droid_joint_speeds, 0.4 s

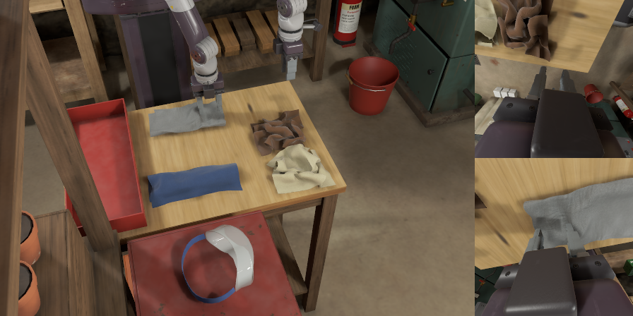R joints -40 59 31 61 2 28 43, 406 108 833, -1 1 -100, -8 -100 -1, 47. L joints 22 48 3 103 2 24 -114, 450 348 957, 3 0 -100, -100 0 -3, 31. Torso joints 810. Base. Camera 1572 -66 1874, -66 15 -74, 24 97 -3

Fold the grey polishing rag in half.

[0.14, -0.24, 0.18, 0.27, 0.01, -0.23, -0.13, 0.41, 0.00, 0.00, 0.00, 0.00, 0.00, 0.00, 0.00, 0.67, 0.000, 0.000, 0.000, 0.000]
